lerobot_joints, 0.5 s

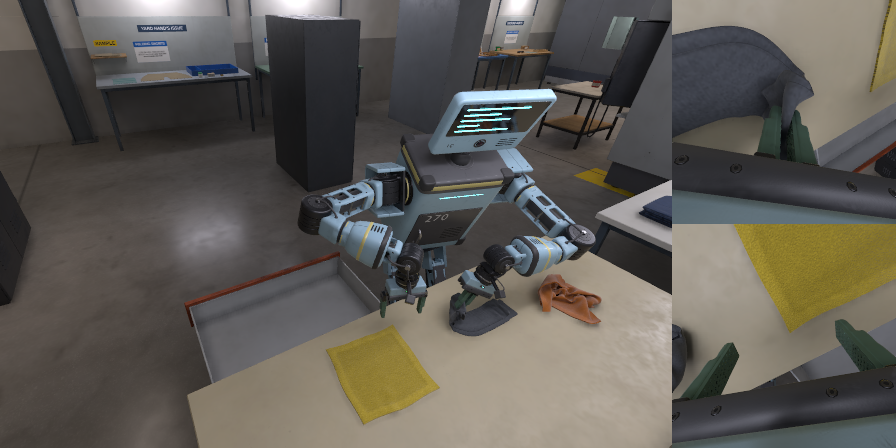R joints 127 64 -113 123 90 -78 61, 409 -303 935, 0 0 -100, -6 -100 0, 110. L joints 95 18 -89 109 73 -66 79, 387 -72 887, -1 -43 -90, -21 -88 42, 8. Torso joints 439. Base. Camera 1110 -700 1756, -81 21 -54, 23 97 2
{"right_j1.pos": 127.4, "right_j2.pos": 64.2, "right_j3.pos": -113.0, "right_j4.pos": 122.8, "right_j5.pos": 89.9, "right_j6.pos": -78.3, "right_j7.pos": 60.8, "right_grip.pos": 100, "left_j1.pos": 95.2, "left_j2.pos": 17.7, "left_j3.pos": -88.6, "left_j4.pos": 108.9, "left_j5.pos": 73.0, "left_j6.pos": -66.3, "left_j7.pos": 78.7, "left_grip.pos": 8, "t1.pos": 438.9, "forward.pos": 0.0, "left.pos": 0.0, "turn_left.pos": 0.0}

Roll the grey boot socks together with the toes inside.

{"right_j1.pos": 127.3, "right_j2.pos": 64.2, "right_j3.pos": -113.1, "right_j4.pos": 122.6, "right_j5.pos": 89.9, "right_j6.pos": -78.3, "right_j7.pos": 60.7, "right_grip.pos": 100, "left_j1.pos": 80.2, "left_j2.pos": 35.2, "left_j3.pos": -84.0, "left_j4.pos": 116.6, "left_j5.pos": 63.5, "left_j6.pos": -45.4, "left_j7.pos": 85.5, "left_grip.pos": 17, "t1.pos": 438.9, "forward.pos": -0.1, "left.pos": -0.1, "turn_left.pos": 0.0}
